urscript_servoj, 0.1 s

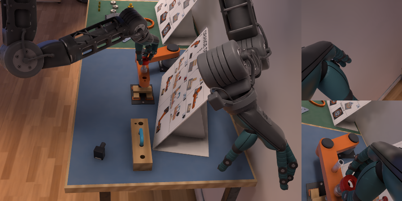R joints 29 9 -117 119 34 -62 -20, -81 90 934, 0 0 -100, -77 64 0, 28, tips 15 23 124, 24 66 126, 6 67 125, -10 43 56. L joints 29 19 -28 105 -9 -109 91, 586 240 1116, 26 -9 -96, -37 -93 -1, 96, tips 15 12 123, 21 -106 124, 4 -106 125, -13 -107 122. Torso joints 530. Camera 957 -28 1628, -75 11 -65, 9 99 7
servoj([0.5091, 0.1527, -2.0448, 2.0803, 0.6001, -1.0805, -0.3545]) # right
rq_move(181) # right
set_thumb([0.015, 0.023, 0.124]) # right
set_index([0.024, 0.066, 0.126]) # right
set_middle([0.006, 0.067, 0.125]) # right
set_ring([-0.010, 0.043, 0.056]) # right
servoj([0.5146, 0.3366, -0.4937, 1.8262, -0.1582, -1.9017, 1.5969]) # left
rq_move(0) # left
set_thumb([0.015, 0.012, 0.123]) # left
set_index([0.021, -0.106, 0.124]) # left
set_middle([0.004, -0.106, 0.125]) # left
set_ring([-0.013, -0.107, 0.122]) # left
set_torso([0.530])

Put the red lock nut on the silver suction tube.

servoj([0.4985, 0.1586, -2.0408, 2.0716, 0.5976, -1.0766, -0.3676]) # right
rq_move(219) # right
set_thumb([0.016, 0.040, 0.120]) # right
set_index([0.023, 0.057, 0.123]) # right
set_middle([0.006, 0.060, 0.123]) # right
servoj([0.5163, 0.3367, -0.4938, 1.8277, -0.1582, -1.9052, 1.5955]) # left
set_torso([0.529])
